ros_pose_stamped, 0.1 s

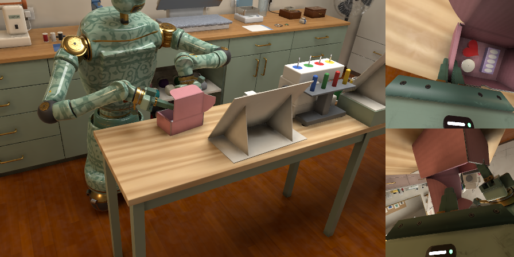R 579 -22 870, 55 78 -31, -82 57 -1, 0. L 548 113 800, 37 -1 -93, -2 -100 0, 9. Base. Camera 1584 -719 1515, -66 54 -52, 61 79 5
right_pose: {position: {x: 0.5788, y: -0.0215, z: 0.8705}, orientation: {x: -0.377, y: 0.717, z: 0.269, w: 0.522}}
right_gripper: {position: 0.0000}
left_pose: {position: {x: 0.5477, y: 0.1132, z: 0.8000}, orientation: {x: 0.982, y: -0.009, z: 0.190, w: 0.002}}
left_gripper: {position: 0.0089}
base: {forward: 0.0000, left: 0.0000, turn_left: 0.000}

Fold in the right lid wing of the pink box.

right_pose: {position: {x: 0.5446, y: -0.0518, z: 0.8668}, orientation: {x: -0.377, y: 0.717, z: 0.269, w: 0.521}}
left_pose: {position: {x: 0.5475, y: 0.1131, z: 0.8004}, orientation: {x: 0.981, y: -0.010, z: 0.191, w: 0.002}}
left_gripper: {position: 0.0003}
base: {forward: -0.0001, left: 0.0002, turn_left: 0.000}
